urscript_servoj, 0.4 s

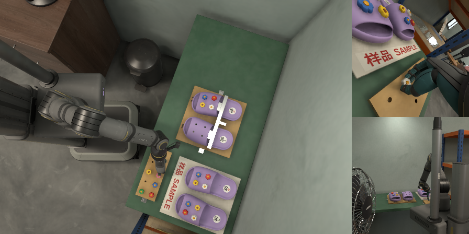R joints 25 42 9 104 -67 46 128, 451 -229 27, 1 0 -100, -7 -100 0, 17, tips 13 23 105, 18 52 106, 3 53 105. Torso joints 538. Base. Camera 510 -187 1236, 0 15 -99, 100 0 0
servoj([0.4437, 0.7377, 0.1582, 1.8094, -1.1651, 0.8027, 2.2398])
rq_move(202)
set_thumb([0.013, 0.023, 0.105])
set_index([0.018, 0.052, 0.106])
set_middle([0.003, 0.053, 0.105])
set_torso([0.538])
set_base([0.000, 0.000, 0.0000])

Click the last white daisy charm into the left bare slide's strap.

servoj([0.4571, 0.6575, 0.1816, 1.8301, -1.1206, 0.8239, 2.1626])
rq_move(250)
set_thumb([0.014, 0.035, 0.102])
set_index([0.017, 0.045, 0.103])
set_middle([0.003, 0.048, 0.103])
